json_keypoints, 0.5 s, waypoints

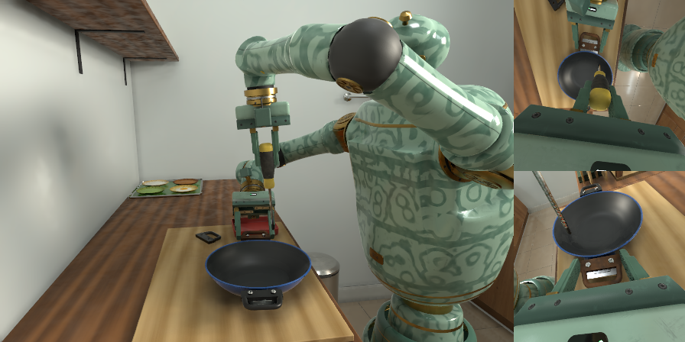R 452 -69 73, 14 81 -56, 99 -17 0, 71. L 438 -6 268, -9 -2 -100, -97 25 8, 29. Base. Camera 621 698 384, -22 -96 -19, -97 22 -1
{"right": {"points": [436.0, -167.3, 141.1, 407.3, -61.9, 73.5, 497.3, -77.0, 73.3]}, "left": {"points": [449.1, -3.1, 387.2, 414.6, 0.3, 269.8, 461.6, -11.7, 265.7]}, "base": [0.0, 0.0, 0.000]}

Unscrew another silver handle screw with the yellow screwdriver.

{"right": {"points": [436.0, -166.7, 139.4, 412.2, -62.7, 71.1, 492.4, -76.3, 71.0]}, "left": {"points": [443.0, -50.4, 384.6, 436.2, -42.2, 264.6, 443.8, -60.9, 264.6]}}
